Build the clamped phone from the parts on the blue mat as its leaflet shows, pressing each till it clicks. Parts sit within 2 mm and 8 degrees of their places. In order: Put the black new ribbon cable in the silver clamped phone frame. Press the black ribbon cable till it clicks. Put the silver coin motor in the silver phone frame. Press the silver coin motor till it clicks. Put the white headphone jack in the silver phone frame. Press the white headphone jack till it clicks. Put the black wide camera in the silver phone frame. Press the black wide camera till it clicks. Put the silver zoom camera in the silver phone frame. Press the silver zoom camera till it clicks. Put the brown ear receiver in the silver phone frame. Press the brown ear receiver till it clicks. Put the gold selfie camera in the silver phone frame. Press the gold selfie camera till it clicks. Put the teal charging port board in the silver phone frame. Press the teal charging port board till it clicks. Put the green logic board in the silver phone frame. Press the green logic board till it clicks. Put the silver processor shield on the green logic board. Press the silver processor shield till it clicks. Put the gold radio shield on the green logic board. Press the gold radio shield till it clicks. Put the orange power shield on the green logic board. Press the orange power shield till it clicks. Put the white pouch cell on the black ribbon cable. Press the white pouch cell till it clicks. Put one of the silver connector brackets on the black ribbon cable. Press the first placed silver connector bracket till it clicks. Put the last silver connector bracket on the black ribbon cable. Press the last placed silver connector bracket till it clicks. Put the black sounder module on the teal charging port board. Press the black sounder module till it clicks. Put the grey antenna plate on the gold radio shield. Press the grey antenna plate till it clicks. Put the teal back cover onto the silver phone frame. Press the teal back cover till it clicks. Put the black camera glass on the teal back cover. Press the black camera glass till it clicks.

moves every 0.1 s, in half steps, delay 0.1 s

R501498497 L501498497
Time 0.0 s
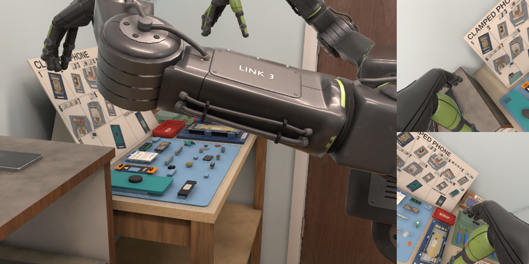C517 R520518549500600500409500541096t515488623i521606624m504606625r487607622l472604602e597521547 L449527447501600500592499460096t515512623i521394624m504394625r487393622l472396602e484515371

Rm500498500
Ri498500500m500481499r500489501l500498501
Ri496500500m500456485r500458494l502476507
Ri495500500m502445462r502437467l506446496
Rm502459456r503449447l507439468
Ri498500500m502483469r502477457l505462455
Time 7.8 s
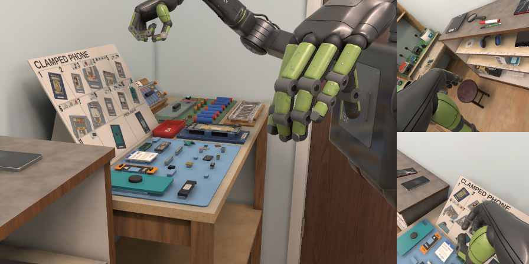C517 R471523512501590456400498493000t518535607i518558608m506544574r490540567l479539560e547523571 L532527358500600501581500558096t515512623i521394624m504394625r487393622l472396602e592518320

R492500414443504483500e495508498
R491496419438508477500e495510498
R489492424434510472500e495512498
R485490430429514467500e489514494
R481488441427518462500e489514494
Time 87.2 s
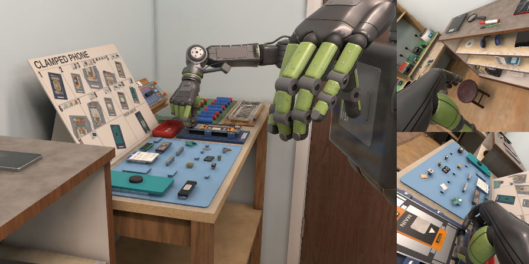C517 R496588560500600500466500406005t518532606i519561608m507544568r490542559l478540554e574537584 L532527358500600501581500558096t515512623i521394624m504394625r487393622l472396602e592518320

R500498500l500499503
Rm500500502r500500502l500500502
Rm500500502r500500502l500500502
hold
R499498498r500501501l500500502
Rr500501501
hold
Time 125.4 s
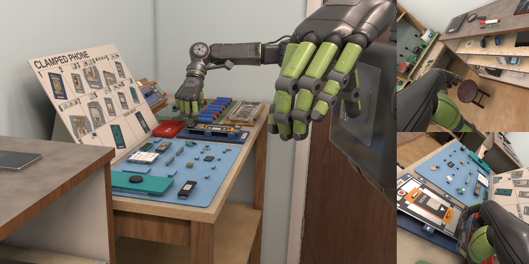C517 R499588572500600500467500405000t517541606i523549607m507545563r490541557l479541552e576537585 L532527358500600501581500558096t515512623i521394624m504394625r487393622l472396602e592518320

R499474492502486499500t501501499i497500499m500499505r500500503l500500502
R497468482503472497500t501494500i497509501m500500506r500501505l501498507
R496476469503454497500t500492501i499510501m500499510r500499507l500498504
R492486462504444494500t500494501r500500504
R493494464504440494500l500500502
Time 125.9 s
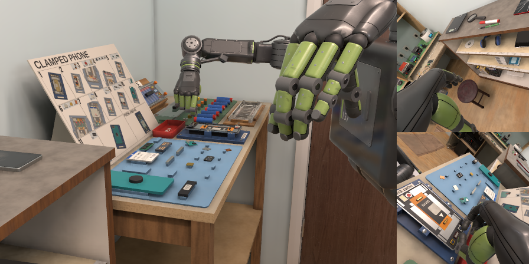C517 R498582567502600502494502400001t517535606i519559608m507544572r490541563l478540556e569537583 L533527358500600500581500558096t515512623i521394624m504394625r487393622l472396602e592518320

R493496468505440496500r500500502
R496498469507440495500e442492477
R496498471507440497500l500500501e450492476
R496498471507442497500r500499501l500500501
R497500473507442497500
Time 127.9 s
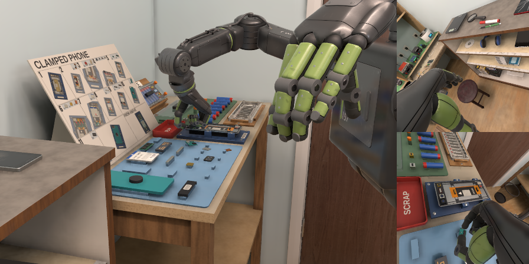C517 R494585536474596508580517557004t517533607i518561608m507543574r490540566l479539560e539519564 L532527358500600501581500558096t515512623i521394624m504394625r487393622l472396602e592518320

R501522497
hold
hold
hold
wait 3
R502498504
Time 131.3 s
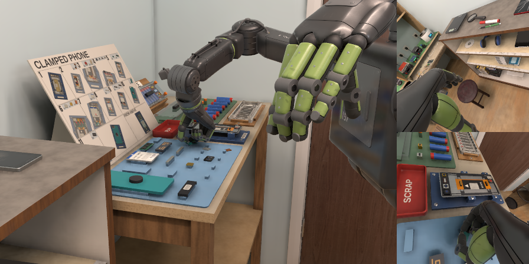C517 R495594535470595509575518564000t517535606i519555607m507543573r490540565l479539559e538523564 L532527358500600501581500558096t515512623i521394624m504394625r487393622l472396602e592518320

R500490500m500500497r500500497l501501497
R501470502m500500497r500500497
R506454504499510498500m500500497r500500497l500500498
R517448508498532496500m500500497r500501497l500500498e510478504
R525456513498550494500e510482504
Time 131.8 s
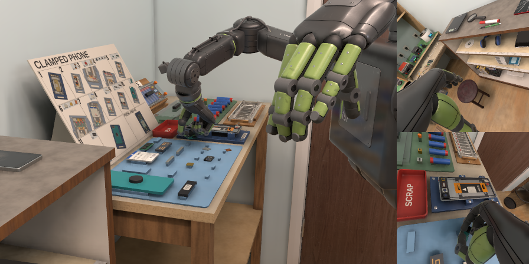C517 R495589536470595510577517562000t518535606i519555607m507544568r490540561l479540555e539521565 L532527358500600501581500558096t515512623i521394624m504394625r487393622l472396602e592518320

R530470515498558494500m500501497l500501499
R531484517495560493500
R531494517493562494500r499501499l500501499
R529498518494562496500
R527498517494562496500e527508521
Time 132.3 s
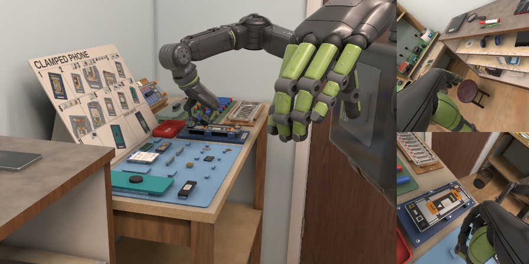C517 R503582540483597518598514514000t518535606i519555607m507545564r490541558l479540553e543520568 L532527358500600501581500558096t515512623i521394624m504394625r487393622l472396602e592518320

R526498515494562496500e532506523
R526498515492562497500e537508526
R526500515492562497500
R526498515493562499500
R526498515492562501500
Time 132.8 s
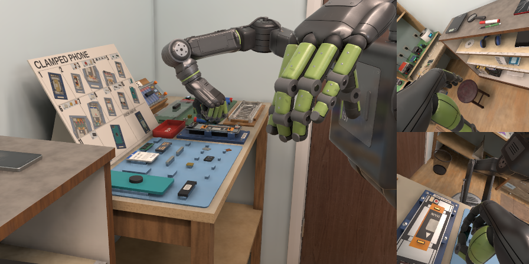C517 R512582545499599517586509450000t518535606i519555607m507545564r490541558l478541552e555524577 L532527358500600501581500558096t515512623i521394624m504394625r487393622l472396602e592518320

R526498515492562501500
R527498517492562501500
R529498516493562503500
R529498516493562505500
R529498516493562505500
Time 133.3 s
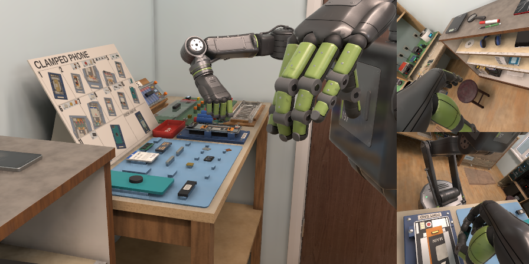C517 R518582548505599509549506413000t518535606i519555607m507545564r490541558l478541552e571530584 L532527358500600501581500558096t515512623i521394624m504394625r487393622l472396602e592518320

R531500517493562505500
R533502516493560505500
R536508517496560506500e602556495
R536516519497560508500
R529522516496548506500
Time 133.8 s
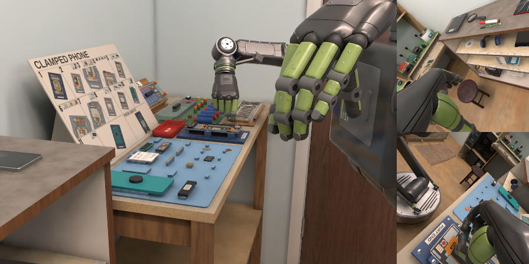C517 R527583553502600502492502400000t518535606i519555607m507545564r490541558l478541552e597542586 L533527358500600501581500558096t515512623i521394624m504394625r487393622l472396602e592518320

R517526508499526503500
R503522501500508500500
R497512499
R497504499500500500500
hold
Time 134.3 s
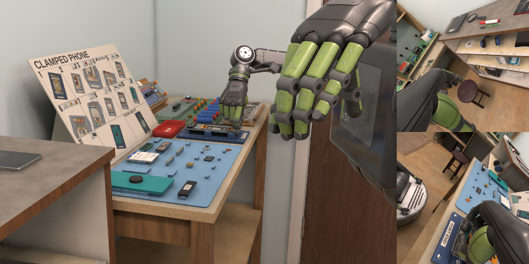C517 R532588555500600500469500405000t518535606i519555607m507545564r490541558l478541552e608548584 L533527358500600501581500558096t515512623i521394624m504394625r487393622l472396602e592518320

hold
hold
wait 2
R497500497
hold
hold
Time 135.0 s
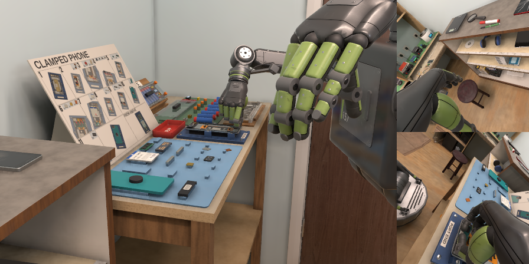C517 R531588555499600500469500405000t518535606i519555607m507545564r490541558l478541552e608548584 L533527358500600501581500558096t515512623i521394624m504394625r487393622l472396602e592518320

hold
R496502500500486500500
R492506497500472500500
R492508497502478499500
R497506499
R500504500
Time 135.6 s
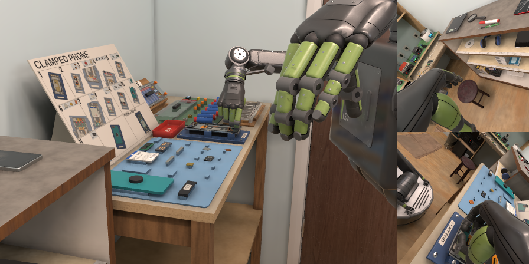C517 R530590555500600500482500402000t518535606i519555607m507545564r490541558l478541552e604545585 L533527358500600501581500558096t515512623i521394624m504394625r487393622l472396602e592518320

hold
hold
hold
Rt500502499i500498499
Rt500501500i500500501
R500498500t500499500i500501500
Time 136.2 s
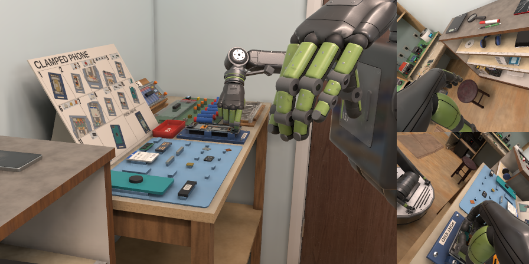C517 R530590555500600500483500402000t518535606i519555607m507545564r490541558l478541552e604545585 L533527358500600501581500558096t515512623i521394624m504394625r487393622l472396602e592518320

R500492500
R493492494
R481496486t500501500i500502500m500499504r500499504l500499503
R480500484i499502500m500499507l500499504
R488500492499500498500m500499507l500499502
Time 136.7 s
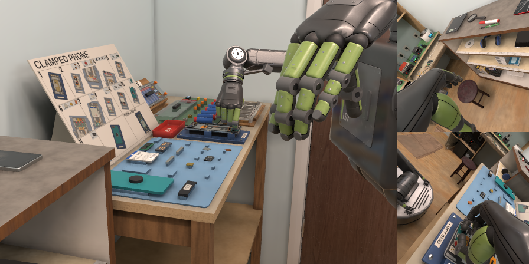C517 R528589553500600500483500402000t518535606i519557607m507544567r490540560l478540554e602545585 L533527358500600501581500558096t515512623i521394624m504394625r487393622l472396602e592518320

Rm500500505r500500502l500500502
Rr500500502
Rm499500502
R503498501500498500500t500499500i500501500r500500502l501500502
R507498506500494500500r500500502
R510498509500492500500r500500502
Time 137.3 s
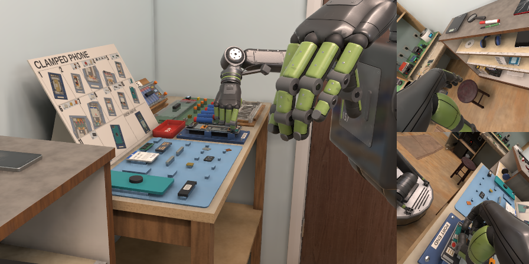C517 R528589553500600500483500401000t518536606i518558607m506543574r490540564l478540557e601544585 L533527358500600501581500558096t515512623i521394624m504394625r487393622l472396602e592518320

R511500511500492500500r500500502l500500501
R510500509500494500500
Re504508498
R500498500l501499501
hold
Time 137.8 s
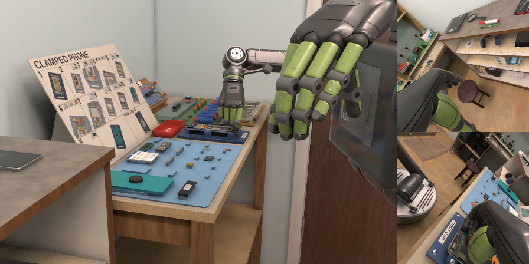C517 R531589555500600500489500401001t518535606i518559607m506543574r490540566l478540559e602545585 L533527358500600501581500558096t515512623i521394624m504394625r487393622l472396602e592518320

hold
R497500499
hold
R497502499
R498504501
R498504501
hold
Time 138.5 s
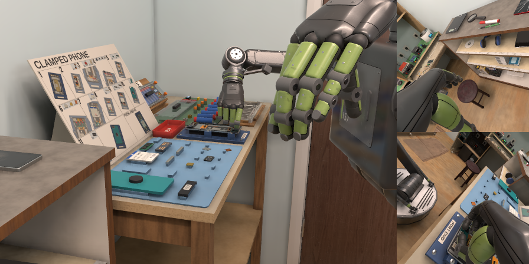C517 R530590555500600500489500401001t518535606i518559607m506543574r490540566l479539560e602545585 L533527358500600501581500558096t515512623i521394624m504394625r487393622l472396602e592518320

R499500498
hold
hold
Ri500501501
Rt500504501i500496501
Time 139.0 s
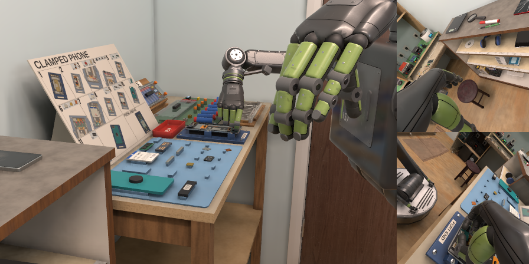C517 R530590555500600500489500401001t518535606i518559607m506543574r490540566l479539560e602545585 L533527358500600501581500558096t515512623i521394624m504394625r487393622l472396602e592518320

R500500500t500504500
Rt500504500i500495500
Rt500498499i501495499
Rt500500499i500498499
Rt501503497i501496497m500501498r500500497l500501498
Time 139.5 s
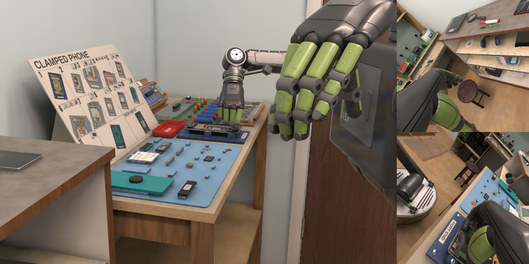C517 R530590555500600500489500401000t517536607i519556609m506543574r490540566l479539560e602545585 L533527358500600501581500558096t515512623i521394624m504394625r487393622l472396602e592518320

Rm500500497l501500497
Ri501496498m500500497r500500497
Rm500500497r500500497l501500497
Rm500500497r500500497
Rm500500497r500500497l500500498
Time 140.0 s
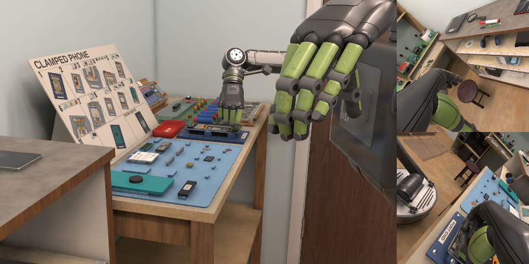C517 R530590555500600500489500401000t518536606i519555608m506543570r490540563l479539557e602545585 L533527358500600501581500558096t515512623i521394624m504394625r487393622l472396602e592518320

Rm500500497r500500497l500500498
hold
Rm500501498r500501498l500501498
R500498500500504500500
R502498499500522500500
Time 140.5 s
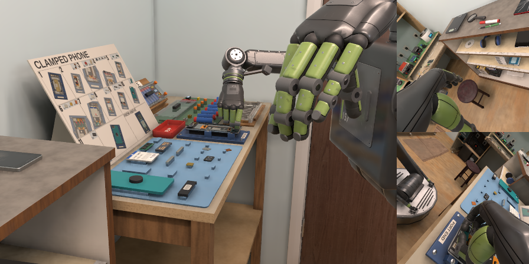C517 R530590555500600500488500401000t518536606i519555608m506544566r490540559l479540553e602545585 L533527358500600501581500558096t515512623i521394624m504394625r487393622l472396602e592518320

R501498497501538502500m500500499r500501499l500501499
R501500497501528502500
R502502499500510500500
Rr499501499
R497500499
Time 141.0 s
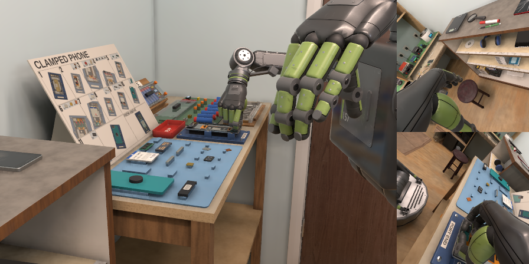C517 R531590555500600500469500405000t518536606i519556608m506544565r490541557l478541552e608547584 L533527358500600501581500558096t515512623i521394624m504394625r487393622l472396602e592518320

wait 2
Rt500503499i500497498
Rt500501500i500499500
R498498501t500499500i500501500
R498494501
R497490499i500501500
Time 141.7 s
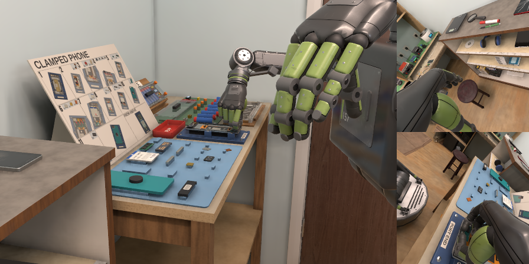C517 R531590555500600500470500405000t518535606i519556608m506544565r490542557l478541552e608547584 L533527358500600501581500558096t515512623i521394624m504394625r487393622l472396602e592518320

R491492495t500501500i500503500m500499504r500499502l500499502
R485496491t500501500m500500506r501497503l500499503
R483500490m500499507r500499506
R485502491m500500505l501498503
R491500495m500500504r500500503l501498503
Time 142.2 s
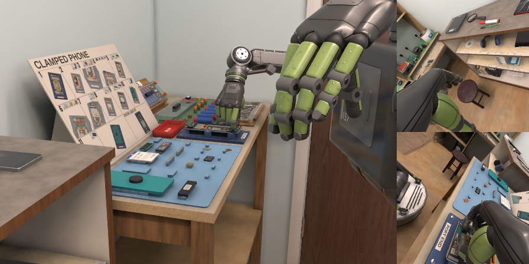C517 R529589553500600500470500405000t518536606i519559608m506544570r490540560l478540554e605546584 L533527358500600501581500558096t515512623i521394624m504394625r487393622l472396602e592518320

Rr500500502l501499503
Rr500500502
Rr500500502
Rt500504501i500495500l500501502
Rr500500501
R497500499t500503500i500495500
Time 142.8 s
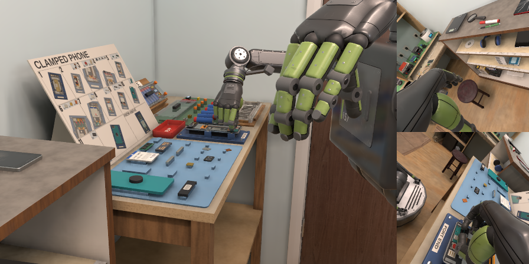C517 R528589553500600500470500405000t518537606i519558608m506544574r490540566l479539558e604545585 L533527358500600501581500558096t515512623i521394624m504394625r487393622l472396602e592518320

Rt499503500i500495500
Rt499503500
Rt500504500
Rt501502498i501496497
R500502500t501502498i501496497m500500498r500501498l500500498
R500506500t501502498m500500497r500500497
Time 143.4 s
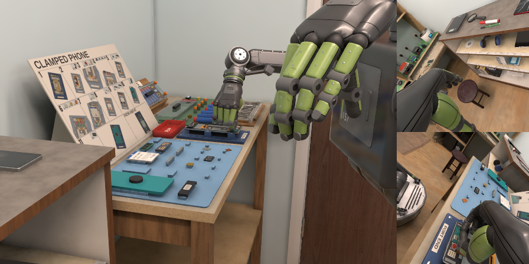C517 R527589553500600500470500405000t517541607i519552609m506543574r490540566l479539560e604545585 L533527358500600501581500558096t515512623i521394624m504394625r487393622l472396602e592518320

R500510500m500500497r500500497l500500497
R497514499t500503499m500500497r500500497e502508499
R498518501t500504498i500496498r500501498l501500498
R501522502t501507497i501494498m500500497r500501498l501501498
R499522503t501509496i501493497m500500497r500500497l501501498
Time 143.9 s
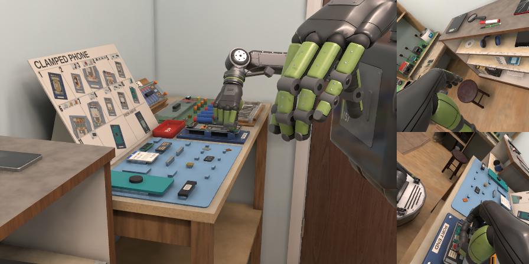C517 R527590552499600500470500405000t518540605i519551606m506544570r490541562l479539556e604546585 L533527358500600501581500558096t515512623i521394624m504394625r487393622l472396602e592518320

R499520503t501509497m500500497r500500497l500501498
R501514502m500500497l500500498
R505504502m500500497r500501497l500500498
R505496502l500501498
R503490501m500501498
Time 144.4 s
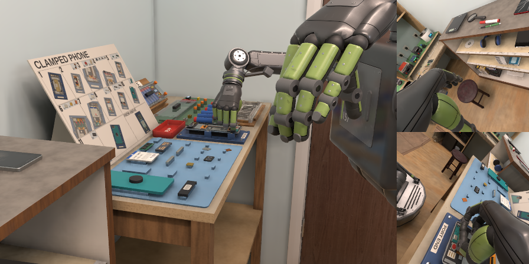C517 R527590552500600500470500405000t518541605i522550606m506544565r490541558l479540553e604546585 L533527358500600501581500558096t515512623i521394624m504394625r487393622l472396602e592518320

R500488500r500501499l500501499
Rm500501499
Rr499501499
hold
hold
R498504501
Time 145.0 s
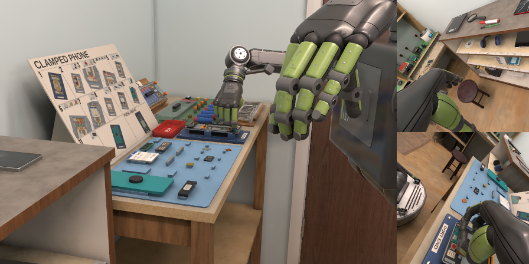C517 R528589553500600500470500405000t517542606i522550607m506545563r490543556l478542551e604546585 L533527358500600501581500558096t515512623i521394624m504394625r487393622l472396602e592518320

R498510501t501506497i499495497m500501499r500501499l500500499
R499518498t500501499i498499499m500500499
R499520498m500499502r500500501l501499501
R498526501t501503499i499498500m500499504r500499503l501499503
R498532501t502506498i501495498
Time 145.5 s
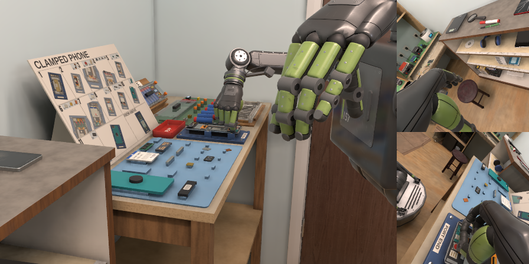C517 R528591552499600500470500405000t516540605i520551606m506544563r490543556l478541551e604546585 L533527358500600501581500558096t515512623i521394624m504394625r487393622l472396602e592518320

R497530503t502508498i501494498m500500501r500500501l500500501
R499528503t501509498i500494498m500500498r500501499l500501499
R503518503t501509498i499494499r500501498l500501498
R507506501501500497500i498496500m500501498
R507494501
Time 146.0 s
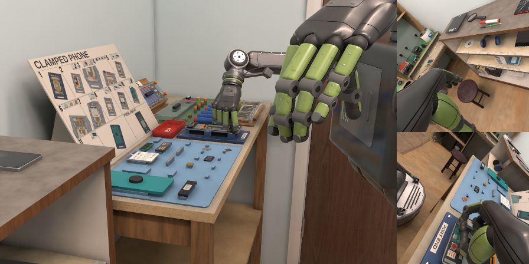C517 R527591552499600500469500405000t516541604i523549605m506544564r490543557l478542552e604545585 L532527357500600501581500558096t515512623i521394624m504394625r487393622l472396602e592518320

R503486501i498495498r500500499
R500486500i500493496
hold
hold
hold
R493480499i501493496
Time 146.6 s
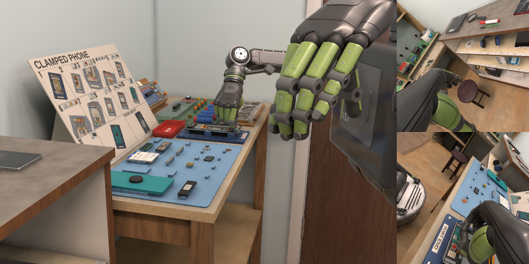C517 R528589553500600500469500405000t516541606i519551607m506545563r490543556l478542551e605546585 L533527358500600501581500558096t515512623i521394624m504394625r487393622l472396602e592518320

R485464496t502500501i500502501m500500502r500499502l500499501
R461464484499500498500t498484508i497518506m500500506r500499504l501499503
R431472471498498496500t498471507i494531507m500498508r500497507l501498507
R404484458499498494500t498475505i495528505m500499508r500498507l501498506
R391496453499498494500t499484501i497516501r500499505
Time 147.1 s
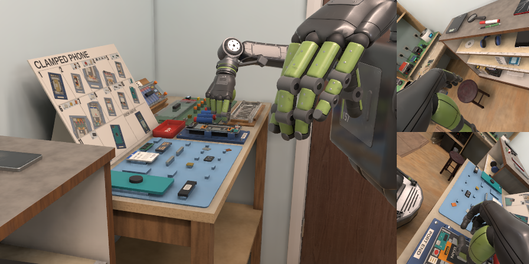C517 R520582549501600499470500405014t515527613i518567613m506544569r490541560l478540555e595541586 L533527358500600501581500558096t515512623i521394624m504394625r487393622l472396602e592518320

R386500451498498494500t500494500m500500503r500500502l500500502e372440481
R384500452498498494500r500500502
R385498454498498494500l500500501
R389502454498498494500
R397504457498498496500e391482438
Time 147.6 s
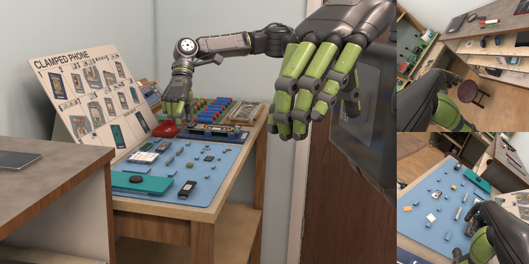C517 R489581536508600498472500404037t515511614i515583614m506544574r490540566l478539559e560526579 L532527358500600500581500558096t515512623i521394624m504394625r487393622l472396602e592518320

R410506462499498498500e406492438
R434518472e429506450
R455530482500500500500e452518464
R477532492e475526482
R495526498e495524498
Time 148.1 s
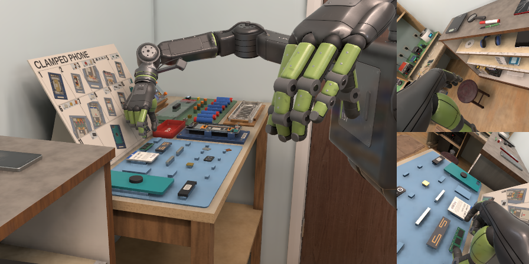C517 R468585527511599497474500404037t515511614i515583614m506544574r490540566l478539559e537526565 L532527358500600501581500558096t515512623i521394624m504394625r487393622l472396602e592518320

R503514501
hold
R501498502500500500500
hold
hold
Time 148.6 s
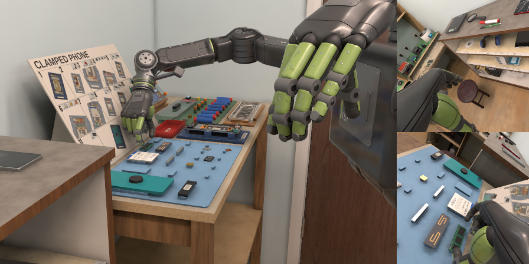C517 R467589527511599497474500404037t515511614i515583614m506544574r490540566l478539559e536529564 L532527358500600501581500558096t515512623i521394624m504394625r487393622l472396602e592518320

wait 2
R503498501
R504498500
hold
R503498501
hold
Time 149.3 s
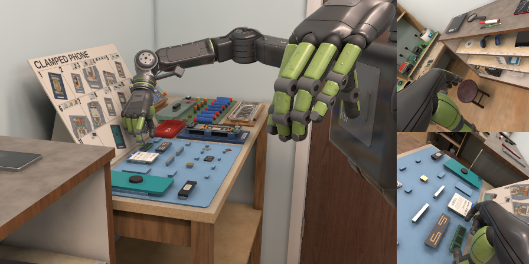C517 R467589527511599497474500404037t515511614i515583614m506544574r490540566l478539559e537529564 L532527358500600501581500558096t515512623i521394624m504394625r487393622l472396602e592518320

hold
R503506501
R503516503
R503518503
R502514504
R501510502
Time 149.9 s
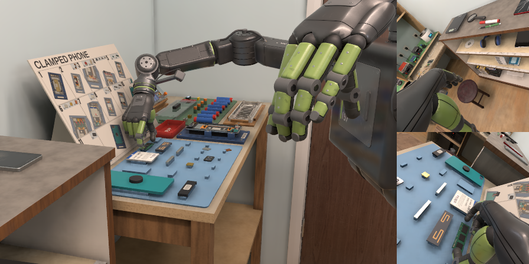C517 R467592527511599497474500404037t515511614i515583614m506544574r490540566l478539559e537530565 L532527358500600501581500558096t515512623i521394624m504394625r487393622l472396602e592518320

R502508499
hold
R500500500
hold
hold
hold
